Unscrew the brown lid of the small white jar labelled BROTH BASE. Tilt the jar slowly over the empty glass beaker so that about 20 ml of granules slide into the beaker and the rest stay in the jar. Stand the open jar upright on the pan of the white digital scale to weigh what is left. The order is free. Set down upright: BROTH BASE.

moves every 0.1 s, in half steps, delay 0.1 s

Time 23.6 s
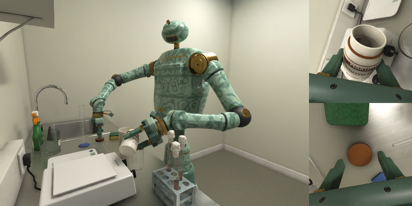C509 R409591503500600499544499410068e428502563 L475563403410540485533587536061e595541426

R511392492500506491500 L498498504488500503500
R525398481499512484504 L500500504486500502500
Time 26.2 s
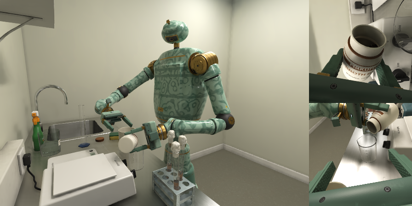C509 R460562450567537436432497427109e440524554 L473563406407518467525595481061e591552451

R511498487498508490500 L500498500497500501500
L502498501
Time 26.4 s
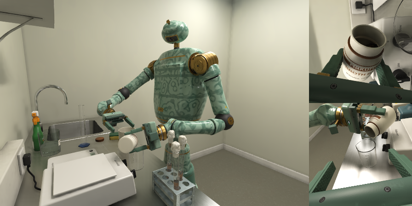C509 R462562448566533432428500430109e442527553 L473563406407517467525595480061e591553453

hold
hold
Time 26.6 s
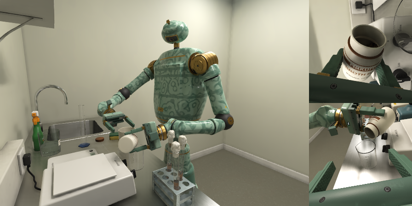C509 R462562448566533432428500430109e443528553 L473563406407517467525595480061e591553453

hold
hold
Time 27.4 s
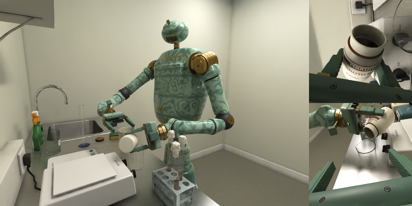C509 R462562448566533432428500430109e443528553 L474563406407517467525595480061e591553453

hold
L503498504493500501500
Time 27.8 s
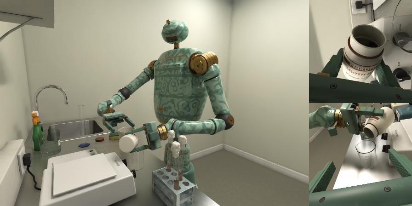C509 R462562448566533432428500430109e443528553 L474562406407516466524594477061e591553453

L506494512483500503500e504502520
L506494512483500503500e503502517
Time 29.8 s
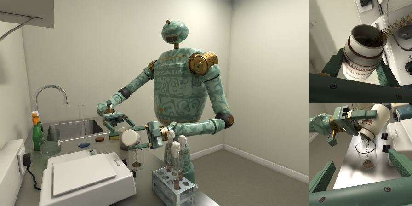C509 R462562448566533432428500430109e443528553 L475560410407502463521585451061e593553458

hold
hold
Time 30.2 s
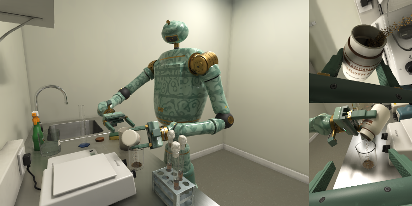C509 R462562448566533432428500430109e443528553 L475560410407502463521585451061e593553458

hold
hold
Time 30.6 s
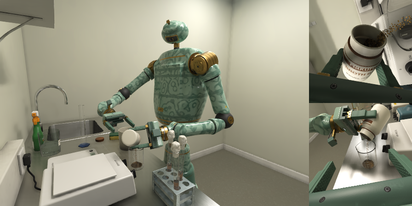C509 R462562448566533432428500430109e443528553 L475560410407502463521585451061e593553458

hold
hold
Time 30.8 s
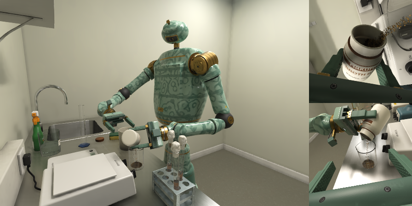C509 R462562448566533432428500430109e443528553 L475560410407502463521585451061e593553458

hold
hold
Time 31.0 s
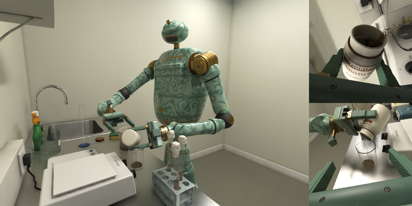C509 R462562448566533432428500430109e443528553 L475560410407502463521585451061e593553458

hold
hold
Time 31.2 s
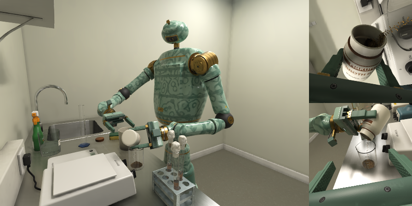C509 R462562448566533432428500430109e443528553 L475560410407502463521585451061e593553458

hold
hold
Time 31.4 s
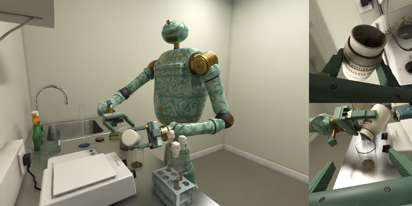C509 R462562448566533432428500430109e443528553 L475560410407502463521585451061e593553458

hold
hold
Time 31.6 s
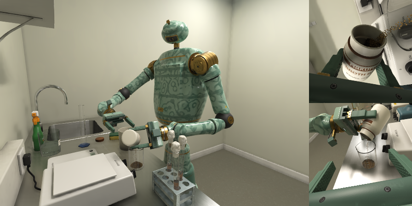C509 R462562448566533432428500430109e443528553 L475560410407502463521585451061e593553458

hold
L499500497510500498500
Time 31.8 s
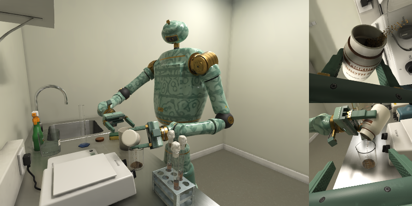C509 R462562448566533432428500430109e443528553 L475560410407502463521585451061e593553458

L498504495521500497500e492504507
L498506490530500497500e486506515
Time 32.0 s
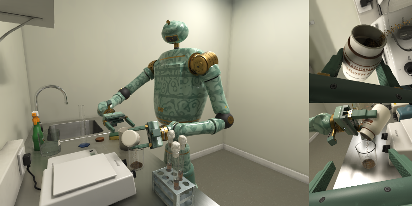C509 R462562448566533432428500430109e443528553 L475560410407505464522587455061e593553458

L500508491536500495500e482506520
L500506491538500494500e479506516
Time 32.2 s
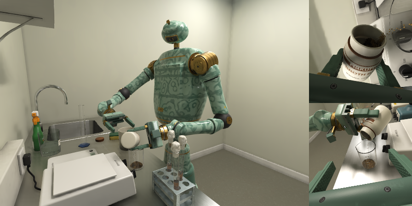C509 R462562448566533432428500430109e443528553 L475561408407510464523591466061e592553459

R500498504 L500504491538500494500e479508512
R489492519502504501500 L499500493538500494500
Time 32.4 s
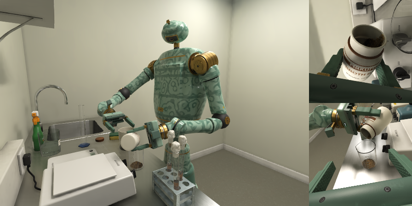C509 R462562448566533432428500430109e443528553 L475562407407517466525595479061e590554461

R476482537505508504500 L499498493538500496500
R461470559508510506500 L500498496538500496500
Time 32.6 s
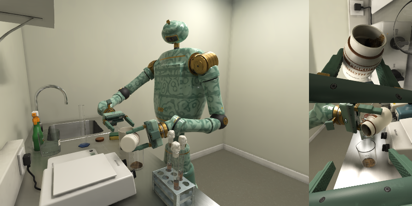C509 R461561450564534431427501432109e442527555 L475562406408524469527596493061e587555462

R451462574510512507500 L500496496538500494500
R448460581510512507500 L500496496538500494500
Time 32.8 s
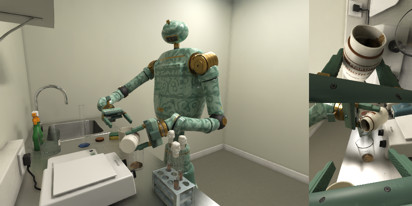C509 R456557457561538430424501435109e439525562 L475562406408529473528596506061e585555461

R448460581510512507500 L499496493538500494500
R449460580510512507500 L495496497538498494500
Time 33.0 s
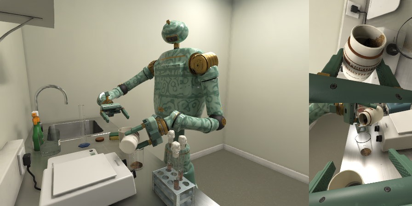C509 R450553465556542428421501439109e436521572 L475562405409534478530593520061e583556459

R448460581510512507500 L486494502538498496500
R446460581510512507500 L474494512537498498500
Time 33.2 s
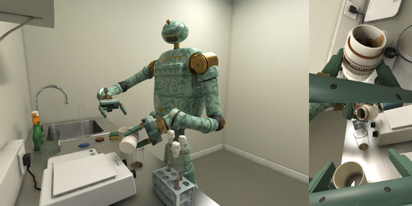C509 R445549474551546427418501443109e435516581 L474561405410539482532589533061e581556457

R446460581510512507500 L464492520538496498500
R447462579510512507500 L453488529538494498500
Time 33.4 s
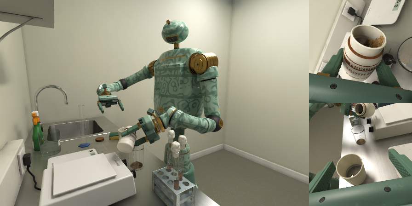C509 R439545482546550427415500447109e434511589 L471561407410542487532583545061e578556455

R449464578511512505500 L446486534538494500500
R461470563509510504500 L442488537538494500500
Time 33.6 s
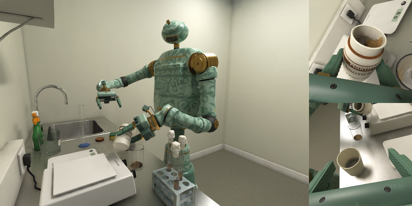C509 R433541491541554427413500451109e435506597 L465560410410544491531576557061e572557455

R473476542505506503500 L439488539538494500500
R485488522 L434490537538494500500
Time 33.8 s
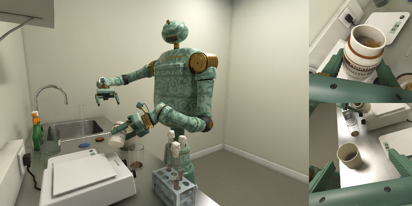C509 R430538497538557427411500454109e436501603 L459559414410544496530567568061e566557456

R494496508502500501500 L428494539537492502500e438494508
L424500539538490500500e448492493
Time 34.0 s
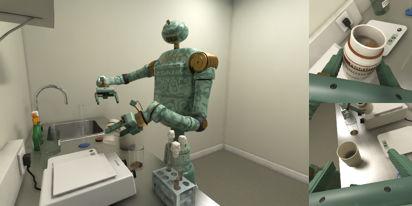C509 R428536499537557427411500454109e437500605 L452558418410544500528557577061e559557457

L419506539538490500500e450488485
L411514537538490500500e442484488
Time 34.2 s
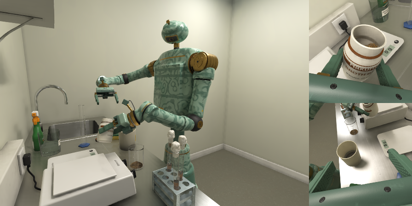C509 R428537499537558427411500454109e437500605 L443558422410544503525546585061e553556456

L405520536538488500500e431480500
L399526536536486499500e421476508
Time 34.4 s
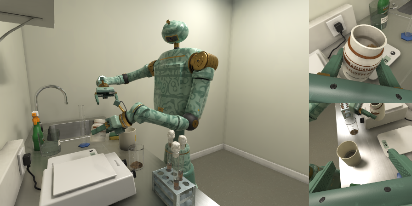C509 R428536499537558427411500454109e437500605 L433560426410543506522533592061e547554455

L396530537534486499500e421470502
L399538536534488499500e426464489
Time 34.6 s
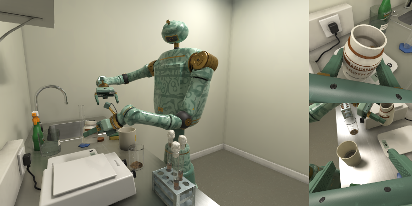C509 R428537499537558427411500454109e437500604 L422563429410543507518521596061e539552456

L407548531532488498500e430460480
L437566521522492500500e448466479
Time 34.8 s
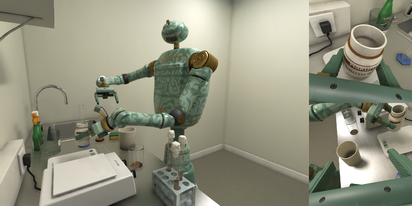C509 R428537499537558427411500454109e437500604 L411567433410543509514509599061e531548455

L466580510512494499500
L488574501504496500500
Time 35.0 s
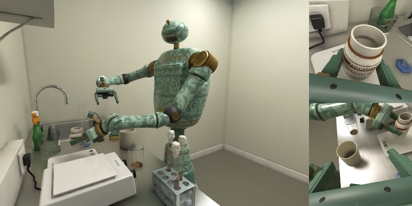C509 R428537499537558427411500454109e437500604 L405574435410542510512501599061e524544453

L498554499
L504540497
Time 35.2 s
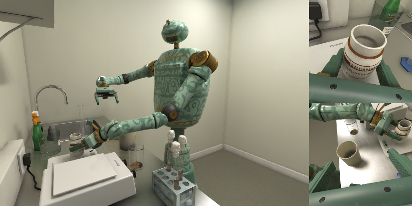C509 R428537499537558427411500454109e437500604 L404582436410542509510500599061e521542452

L503534499
L503520499
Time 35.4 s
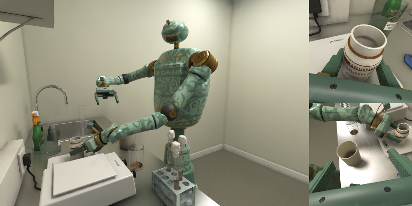C509 R428537499537558427411500454109e437500604 L404586436410542509510500599061e520541451

hold
hold
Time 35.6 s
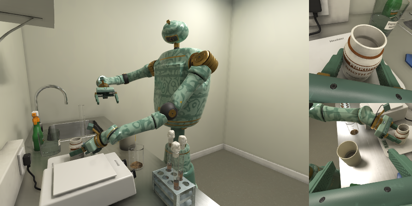C509 R428536499537557427411500454109e437500604 L404586436409541509510501599061e519540451

hold
hold
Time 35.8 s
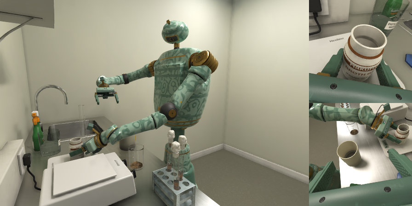C509 R428537499537557427411500454109e437500604 L404586436410542509510500599061e519540451

hold
hold
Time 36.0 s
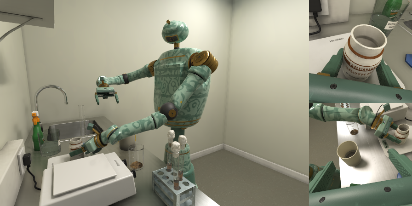C509 R428537499537557427411500454109e437500604 L404586436410542509510500599061e519540451

hold
hold
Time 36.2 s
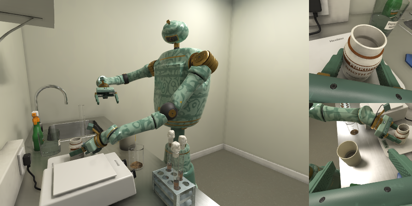C509 R428537499537557427411500454109e437500604 L404586436410542509510500599061e519540451

hold
hold
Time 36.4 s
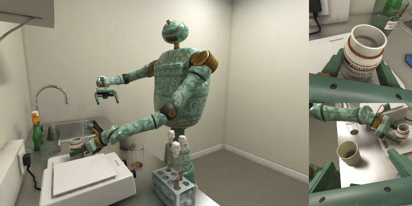C509 R428537499537557427411500454109e437500604 L404586436410542509510500599061e519540451

hold
hold
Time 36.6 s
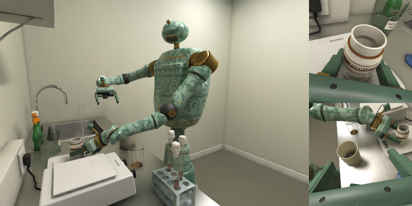C509 R428537499537557427411500454109e437500604 L404586436410542509510500599061e519540451

hold
hold
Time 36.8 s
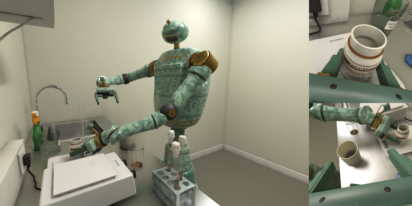C509 R428536499537557427411500454109e437500604 L404586436410542509510500599061e519540451

hold
hold
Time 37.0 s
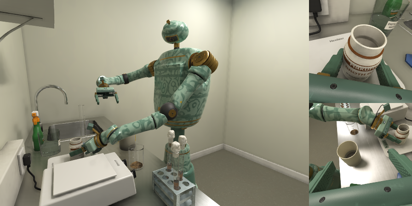C509 R428536499537557427411500454109e437500604 L404586436410542509510500599061e519540451

hold
hold
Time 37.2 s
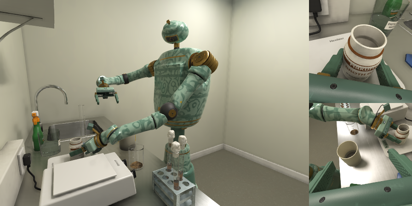C509 R428536499537557427411500454109e437500604 L404586436410542509510500599061e519540451

hold
L504506500501500498527
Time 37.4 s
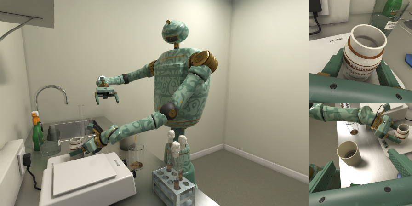C509 R428536499537557427411500454109e437500604 L404586436410542509510500599061e519540451

L504502500
hold
